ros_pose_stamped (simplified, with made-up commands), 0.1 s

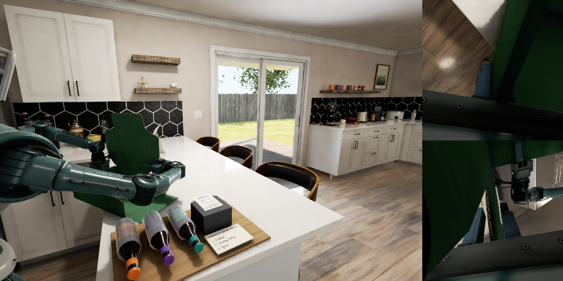R 568 -109 137, 0 100 -1, -100 0 -2, 25. L 469 151 21, 1 0 -100, 1 -100 0, 9. Base. Camera -129 -878 466, 86 47 -20, 48 -88 -1
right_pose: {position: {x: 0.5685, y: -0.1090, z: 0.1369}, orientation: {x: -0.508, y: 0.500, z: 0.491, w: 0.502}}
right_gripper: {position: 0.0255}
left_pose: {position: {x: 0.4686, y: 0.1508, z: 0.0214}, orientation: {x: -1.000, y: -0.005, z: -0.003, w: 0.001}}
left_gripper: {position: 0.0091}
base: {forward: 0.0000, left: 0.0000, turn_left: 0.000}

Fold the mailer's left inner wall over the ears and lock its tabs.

right_pose: {position: {x: 0.5692, y: -0.1054, z: 0.1379}, orientation: {x: -0.508, y: 0.500, z: 0.490, w: 0.502}}
right_gripper: {position: 0.0256}
left_pose: {position: {x: 0.4682, y: 0.1671, z: 0.0214}, orientation: {x: -1.000, y: -0.005, z: 0.003, w: 0.000}}
left_gripper: {position: 0.0000}
base: {forward: 0.0000, left: 0.0001, turn_left: 0.000}
